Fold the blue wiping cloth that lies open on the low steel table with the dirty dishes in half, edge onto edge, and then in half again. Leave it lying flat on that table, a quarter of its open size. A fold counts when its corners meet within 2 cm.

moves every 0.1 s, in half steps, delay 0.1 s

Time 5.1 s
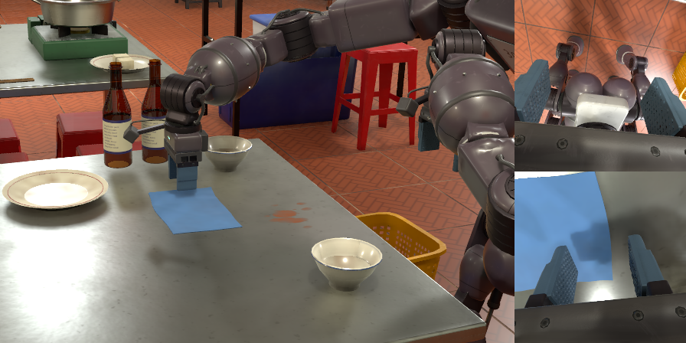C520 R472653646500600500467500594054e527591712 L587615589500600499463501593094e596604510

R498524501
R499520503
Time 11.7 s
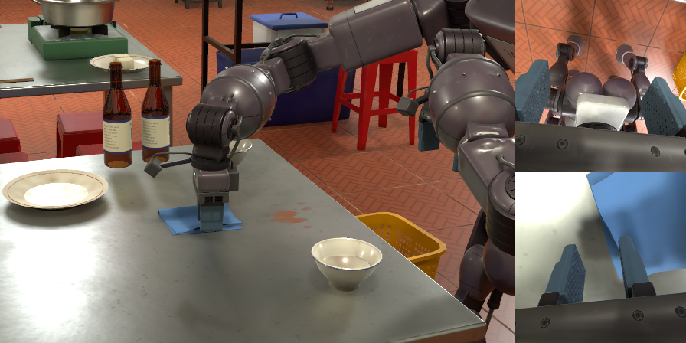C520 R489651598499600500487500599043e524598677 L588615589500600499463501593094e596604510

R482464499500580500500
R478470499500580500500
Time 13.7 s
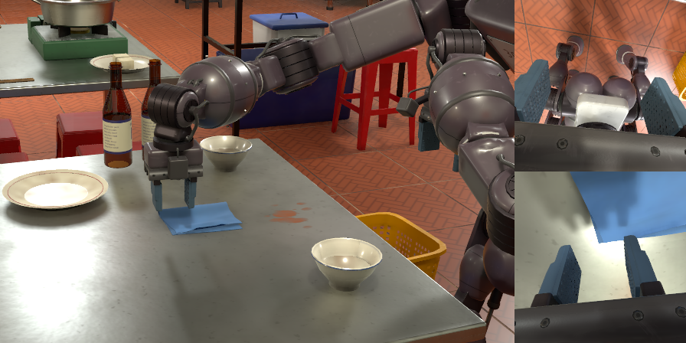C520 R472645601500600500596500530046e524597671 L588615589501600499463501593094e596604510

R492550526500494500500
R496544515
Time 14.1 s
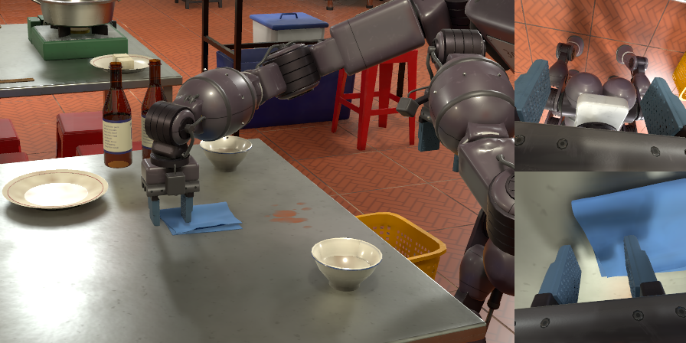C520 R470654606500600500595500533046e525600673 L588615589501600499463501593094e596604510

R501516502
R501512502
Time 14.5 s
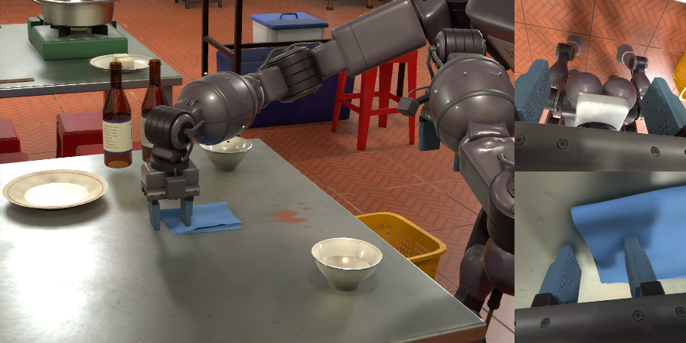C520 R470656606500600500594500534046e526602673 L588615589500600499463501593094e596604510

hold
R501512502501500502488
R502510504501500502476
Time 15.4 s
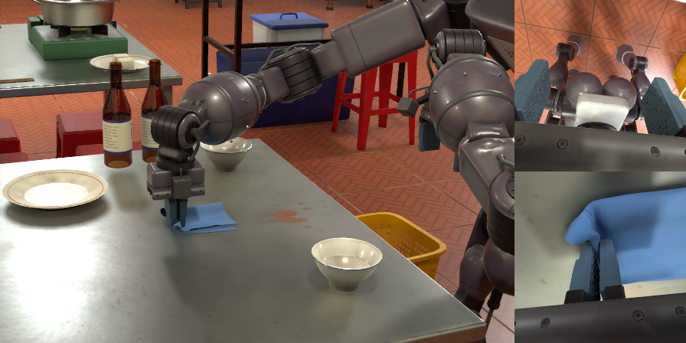C520 R473656607500600500594500534004e526603676 L588615589500600499463501593094e596604510

R513512505
R509512505
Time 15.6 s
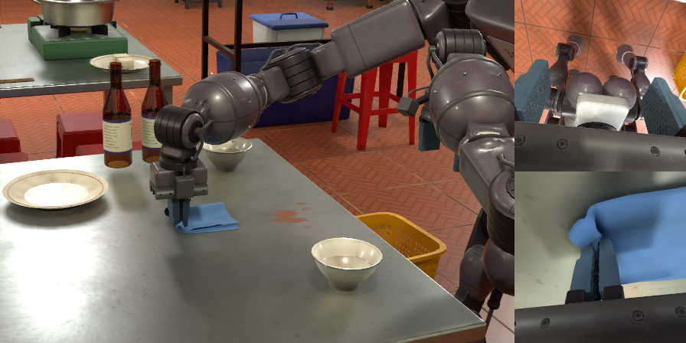C520 R474656608500600500594501534004e526603677 L588615589500600499463501593094e596604510

R506508504
R504504505
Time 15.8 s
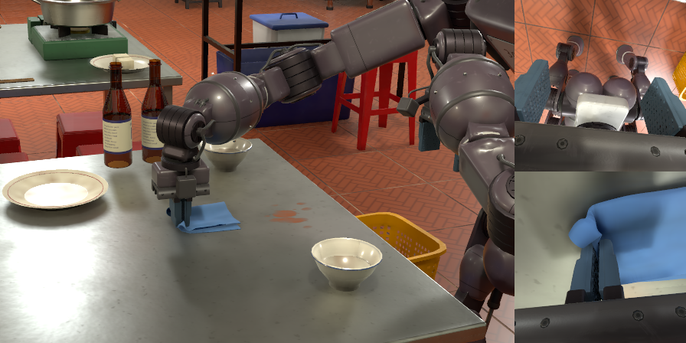C520 R475656608499600500594501534004e526604678 L588615589501600499463501593094e596604510

R506492504498500505500
R509476505497500512500
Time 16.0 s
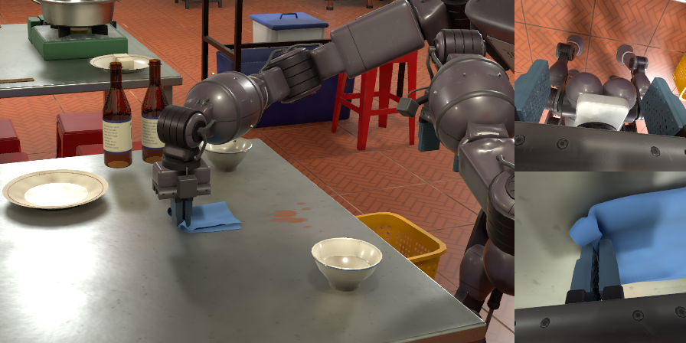C520 R475656608499600500594501534004e526604678 L588615589501600499463501593094e596604510

R519458507492500526500
R531450510486500537500
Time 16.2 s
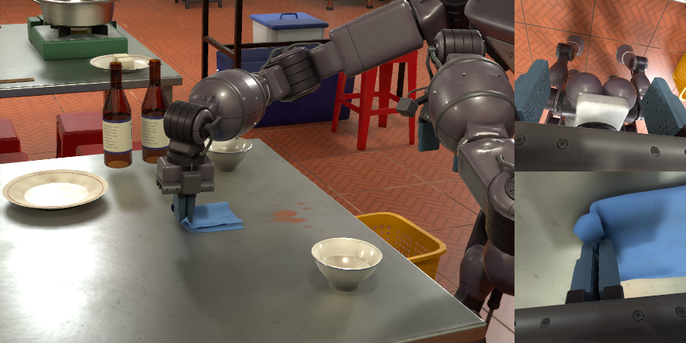C520 R476653609494600498594507534004e526604682 L587615589501600499463501593094e596604510

R547458516483498545500
R553470520483498545500
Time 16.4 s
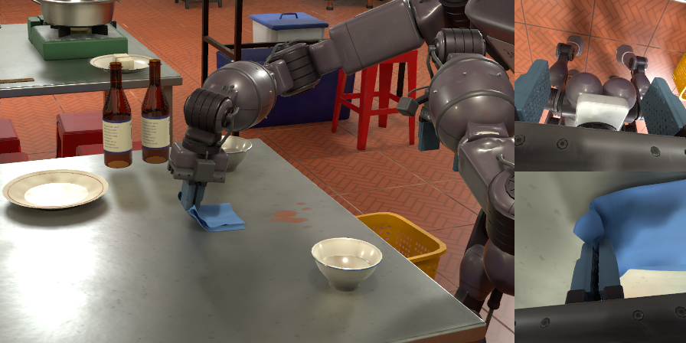C520 R480647610479597493592522533004e527603690 L588615589500600499463501593094e596604510

R550484517484498542500
R542494514487500534500
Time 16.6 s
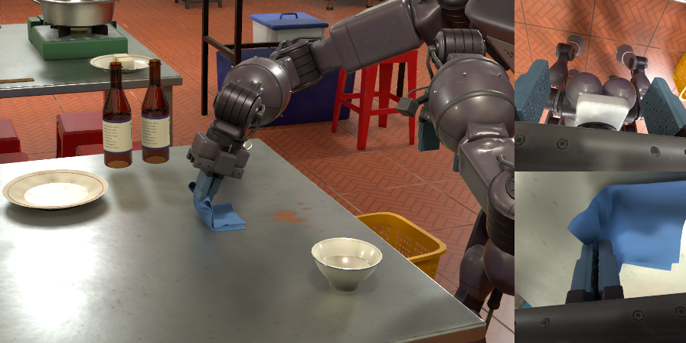C520 R486645612464592487587539532003e529604699 L588615589500600500463501593094e596604510

R525500506493500519500
hold
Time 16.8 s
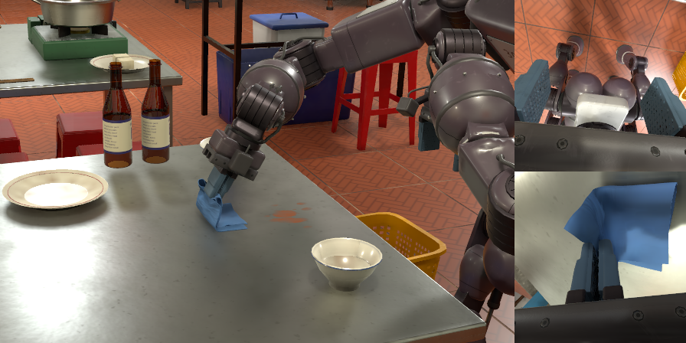C520 R490644613453587484582549530003e531605705 L588615589500600499463501593094e596604510

hold
R500502500500500500500
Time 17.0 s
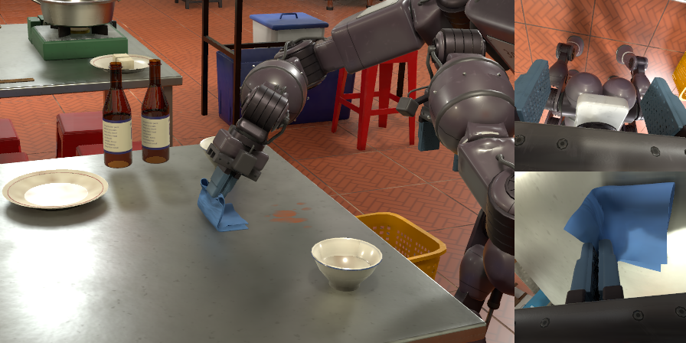C520 R490644613453587483581550529003e531605706 L587615589500600499463501593094e596604510

hold
R503504503499500503500
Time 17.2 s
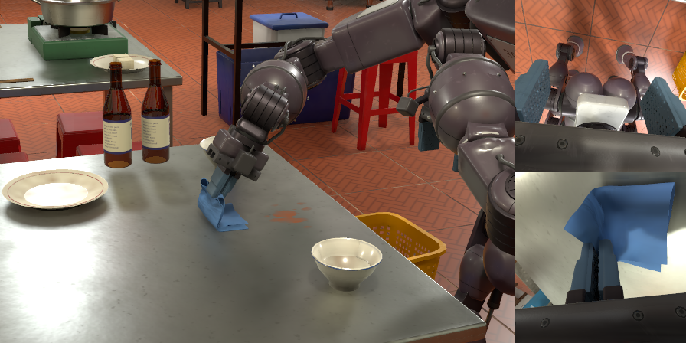C520 R490644613453586483581550529003e531605706 L588615589500600499463501593094e596604510

R524516509495498513500
R544530515491498524500
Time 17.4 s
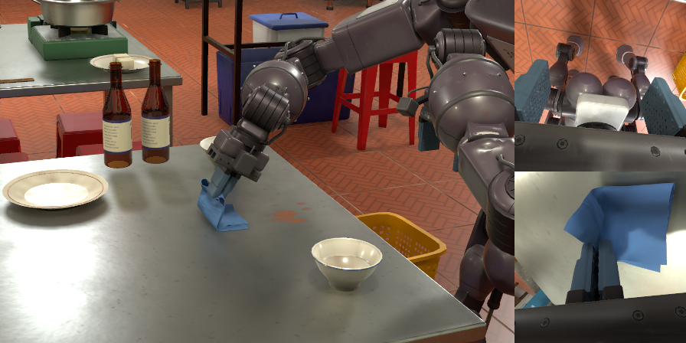C520 R490644614451586483581552529003e532606706 L587615589500600499463501593094e596604510

R542540514490498527500
R523536507491500524517
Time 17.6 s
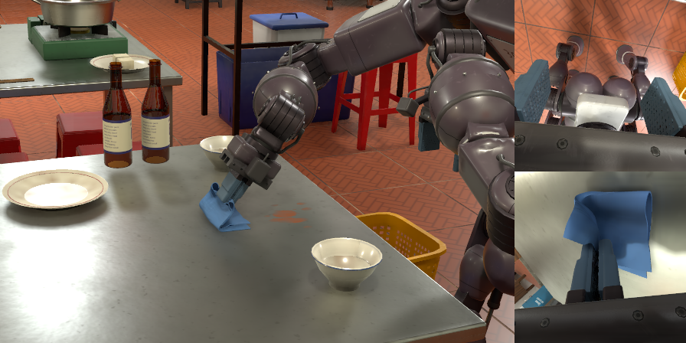C520 R496648615444580479575560528003e534608710 L588615589501600499463501593094e596604510

R510524502496500515500
R505508502
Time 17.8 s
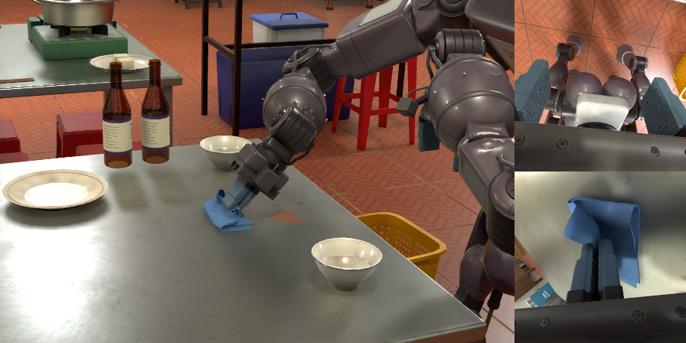C520 R497652616438575477570566526003e537611712 L587615589501600499463501593094e596604510

R501498502
R503496503500500496500
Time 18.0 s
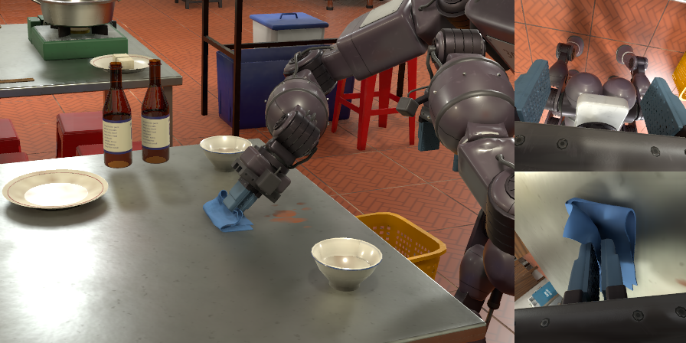C520 R498652616437574477569567526014e538612713 L588615589500600499463501593094e596604510

R506488504506500480500
R509478505514500463487
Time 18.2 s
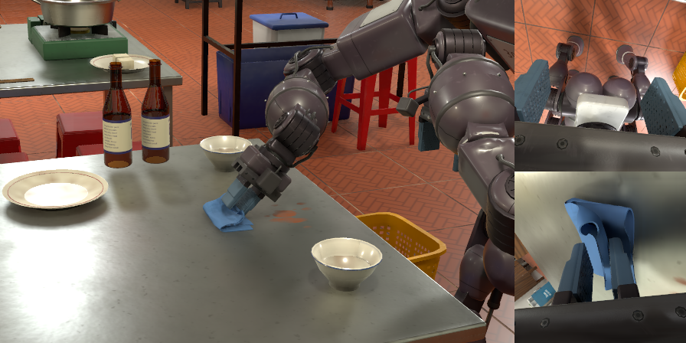C520 R498651616439576477571565526020e538612713 L588615589501600499463501593094e596604510

R498472510520502447500
R484478514523502436500
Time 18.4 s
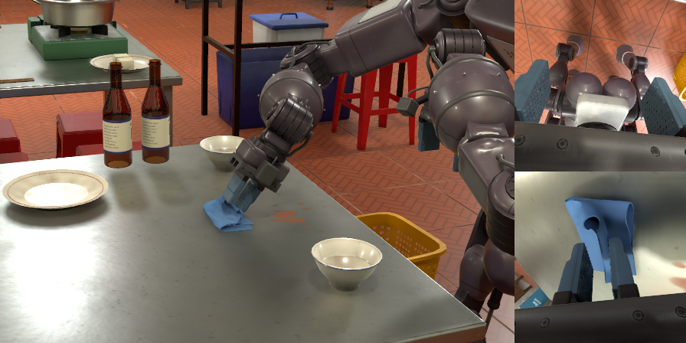C520 R499649617451585482580553530020e536609712 L588615589500600499463501593094e596604510

R470492516525502431500
R468510517524500434500
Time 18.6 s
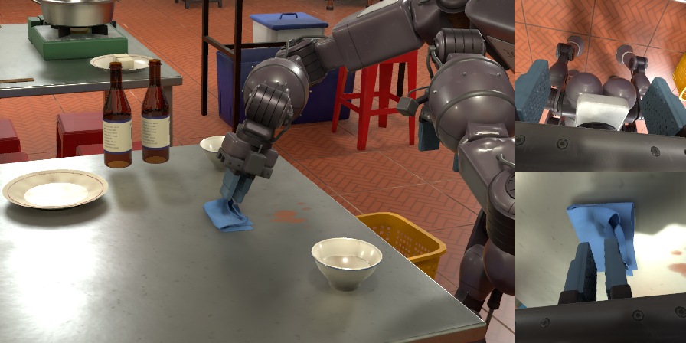C520 R497647618471595490589530533006e532605709 L588615589500600499463501593094e596604510

R473526513518500448500
R481538507510500465500
